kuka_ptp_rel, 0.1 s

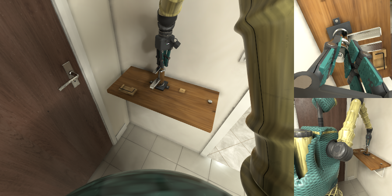R joints 147 -10 0 97 12 -50 151, 771 -136 176, 0 0 -100, -44 90 0, 18. Torso joints 598. Base. Head -4 47. Camera 130 -6 586, 68 -5 -73, -7 -100 0

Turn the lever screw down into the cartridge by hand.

PTP_REL {A1 0.08, A2 0.01, A3 0.01, A4 0.09, A5 0.01, A6 0.01, A7 -0.01}
GRIP(18.0)
